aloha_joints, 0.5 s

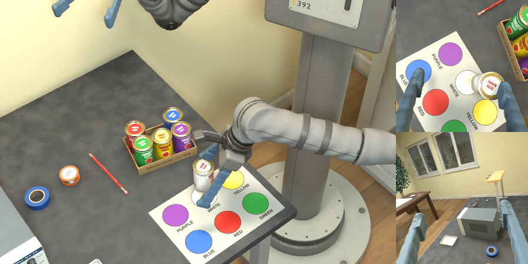R joints 1 33 51 144 -146 86 -17, 448 -458 430, 100 4 -7, 3 -99 -10, 124. L joints 61 13 -70 94 -148 91 -20, 531 -115 109, 18 -41 -89, -91 -41 0, 124. Camera 1350 314 1394, -56 -30 -77, -45 89 -2
[1.072, 0.221, -1.230, 1.636, -2.580, 1.592, -0.345, 1.00, 0.010, 0.582, 0.887, 2.510, -2.542, 1.504, -0.291, 1.00]

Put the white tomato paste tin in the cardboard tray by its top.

[1.093, 0.201, -1.285, 1.696, -2.597, 1.594, -0.245, 1.00, 0.010, 0.581, 0.887, 2.510, -2.540, 1.504, -0.292, 1.00]
